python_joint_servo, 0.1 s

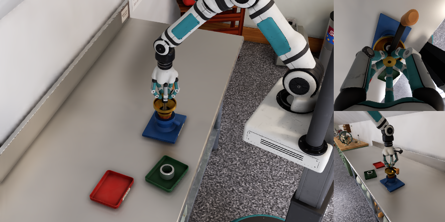R joints -7 35 105 0 40 -156, 581 61 188, 0 0 -100, -95 30 0, 25, tips 0 -21 145, 20 -7 145, 11 17 145, -12 16 144, -19 -6 144. Torso joints 893. Base. Camera -194 1241 1335, 41 -63 -66, -84 -55 0
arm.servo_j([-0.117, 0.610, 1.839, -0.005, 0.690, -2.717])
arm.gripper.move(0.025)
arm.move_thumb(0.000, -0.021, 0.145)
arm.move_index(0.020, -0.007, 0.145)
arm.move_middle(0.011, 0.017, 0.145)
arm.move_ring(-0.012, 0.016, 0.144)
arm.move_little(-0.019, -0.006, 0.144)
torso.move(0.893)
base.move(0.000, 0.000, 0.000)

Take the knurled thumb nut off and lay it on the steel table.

arm.servo_j([-0.118, 0.606, 1.838, -0.006, 0.696, -2.907])
arm.gripper.move(0.011)
arm.move_thumb(0.000, -0.008, 0.138)
arm.move_index(0.001, 0.002, 0.133)
arm.move_middle(0.000, -0.002, 0.133)
arm.move_ring(-0.001, 0.002, 0.134)
arm.move_little(-0.001, 0.000, 0.133)
